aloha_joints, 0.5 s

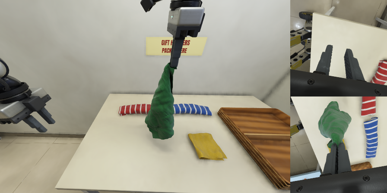R joints 131 23 -98 83 -58 101 -29, 430 -88 436, 8 -1 -100, 100 -1 8, 2. L joints 112 83 -100 118 -78 96 -56, 347 349 242, 0 -8 -100, 100 -3 0, 25. Torso joints 432. Base. Head 0 35. Camera 128 0 521, 81 0 -58, 0 -100 0
[1.953, 1.444, -1.752, 2.055, -1.364, 1.677, -0.977, 0.22, 2.288, 0.406, -1.714, 1.444, -1.011, 1.762, -0.511, 0.02, 0.432, 0.000, 0.000, 0.000, 0.002, 0.619]

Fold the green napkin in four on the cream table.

[1.948, 1.442, -1.750, 2.045, -1.345, 1.661, -0.983, 0.22, 2.293, 0.402, -1.721, 1.442, -1.007, 1.761, -0.470, 0.00, 0.432, 0.000, 0.000, 0.000, 0.000, 0.620]
